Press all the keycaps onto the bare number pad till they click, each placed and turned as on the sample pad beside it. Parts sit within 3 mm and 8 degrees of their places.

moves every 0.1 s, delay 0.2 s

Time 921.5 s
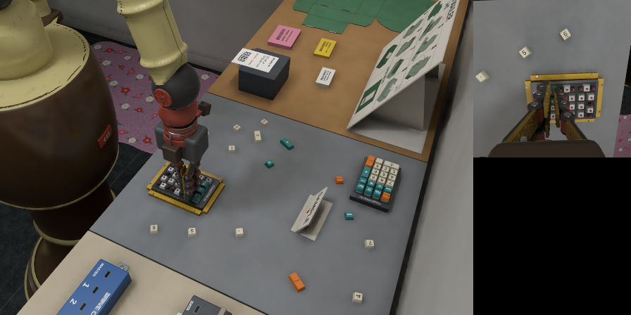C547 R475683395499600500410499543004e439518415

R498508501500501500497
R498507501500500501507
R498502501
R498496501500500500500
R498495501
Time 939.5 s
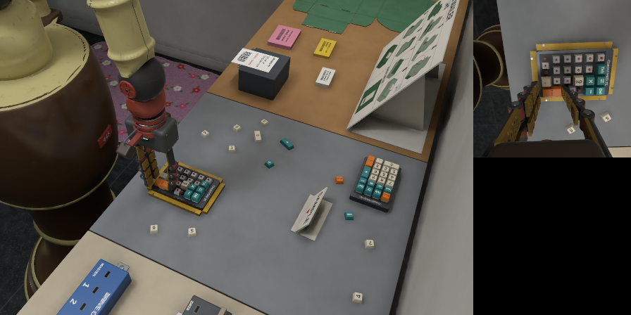C547 R460684402500600500590500457045e433515417

hold
hold
R500492501
R503484504500503500481
R514480514500513500500
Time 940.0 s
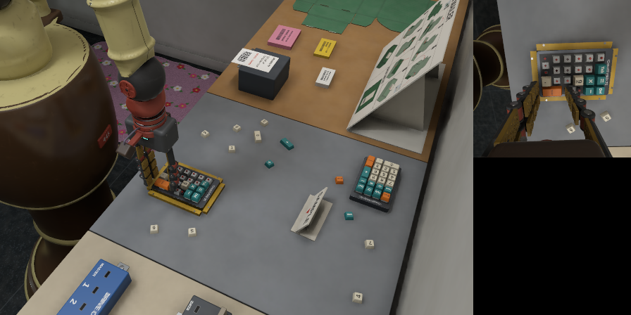C547 R460683402500600500590500457046e432514417

R526481526500524500500
R537484535500532500500
R541488541500536500500
R543493543501538500500
R543495543501539499500
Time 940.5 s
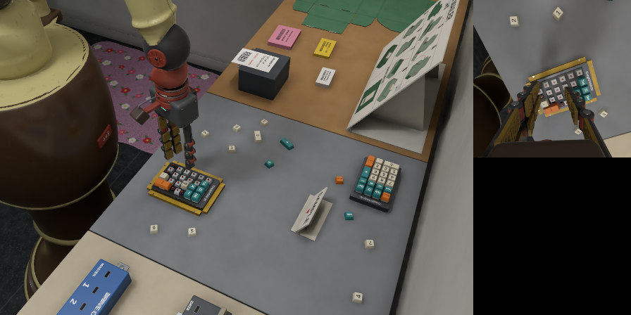C547 R475674417500600499561499421037e434510430

R543498542501539499500
R543499542501539499500
R542502542501539499500
R543504542501539499500
R542509541501539499500
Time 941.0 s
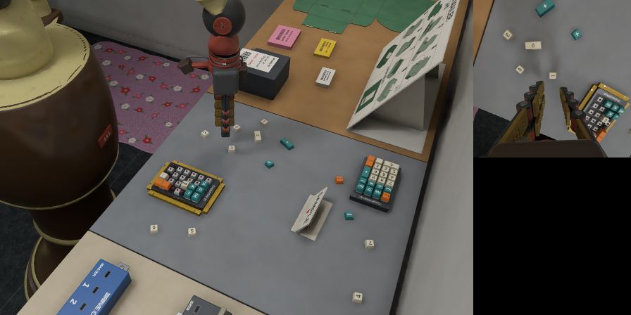C547 R499674440499600498493498400027e446515444

R541513539501538499500
R532518531501534499500
R521520522501528498500
R510517511501517498500
R502511503
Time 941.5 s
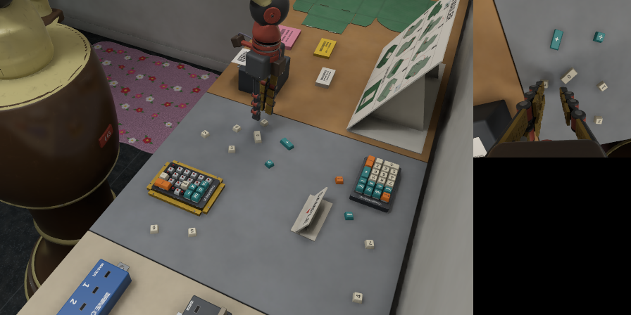C547 R519682459499600499434498425027e459527454

R499505499
hold
hold
hold
R500502500500499500500
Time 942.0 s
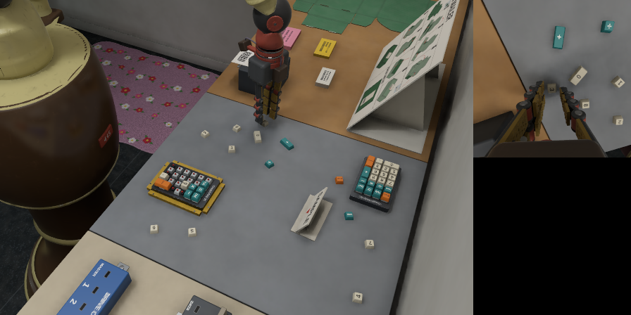C547 R519686459500600500430500429027e461530454

R500505499500498500500
R499505499
R499504499
R499502500
R499501500
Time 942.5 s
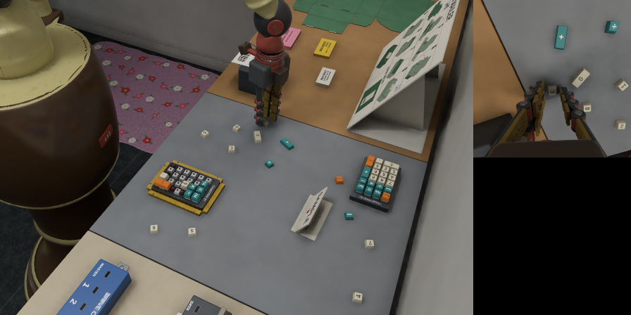C547 R520688459500600499431499428027e462531454

hold
R499499499500499500500
R499498499500499500483
hold
hold
